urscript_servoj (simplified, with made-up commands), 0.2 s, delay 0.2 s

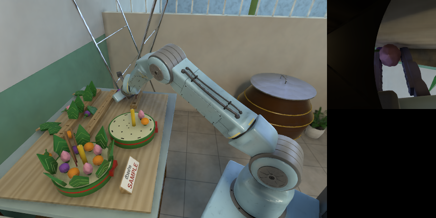R joints 0 57 -18 76 57 0 124, 810 -167 34, 70 -31 -65, 18 95 -25, 25. Torso joints 440. Base. Camera 121 448 547, 47 -68 -56, -82 -57 1
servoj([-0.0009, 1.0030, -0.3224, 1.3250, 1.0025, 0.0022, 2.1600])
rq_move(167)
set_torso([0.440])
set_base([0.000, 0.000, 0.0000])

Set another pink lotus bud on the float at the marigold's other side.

servoj([-0.0026, 1.0028, -0.3245, 1.3255, 1.0032, 0.0019, 2.1607])
rq_move(193)
set_base([0.000, 0.000, -0.0003])
